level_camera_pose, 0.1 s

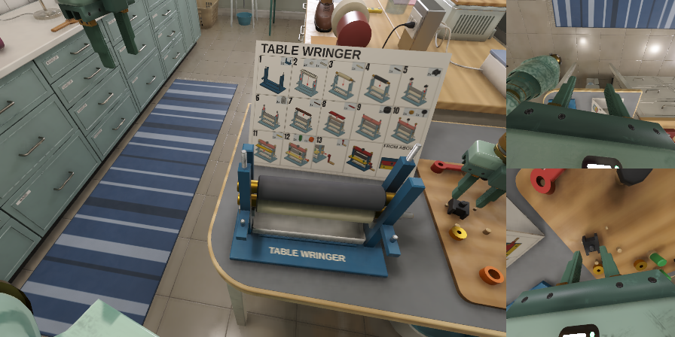R 458 429 299, 0 100 -1, 86 -1 -51, 34. L -255 207 476, -1 100 0, 37 0 93, 54. Base. Head 25 49. Camera 494, 0 75 66, 100 0 0
R614607325500600499586499449034 L436552369499600500537500593054 B500500500 E500500

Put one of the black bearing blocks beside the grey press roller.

R615611325500600499585500448034
